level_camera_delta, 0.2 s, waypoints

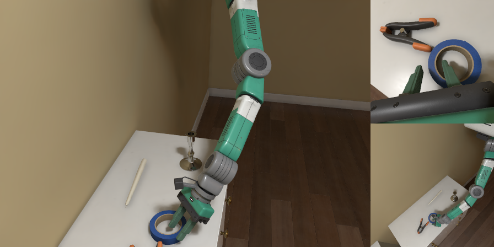R -24 743 655, -54 79 -27, -46 -1 89, 41. Camera 785, 0 51 86, 100 0 0

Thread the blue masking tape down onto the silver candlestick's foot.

R495516497499499499500
